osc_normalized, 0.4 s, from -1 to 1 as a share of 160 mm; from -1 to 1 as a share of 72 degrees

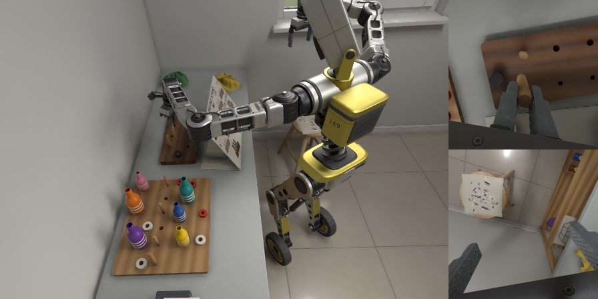R 498 -238 362, 0 0 -100, 0 100 0, 110. L 453 526 206, 15 13 -98, 63 -78 0, 15. Base. Camera -506 743 1003, 62 -31 -73, -49 -87 -5

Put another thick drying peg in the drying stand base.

[0.000, 0.000, 0.000, 0.000, 0.000, 0.000, -1.00, 0.494, -0.056, -0.098, -0.001, -0.002, -0.083, 1.00, 0.000, 0.000, 0.000]
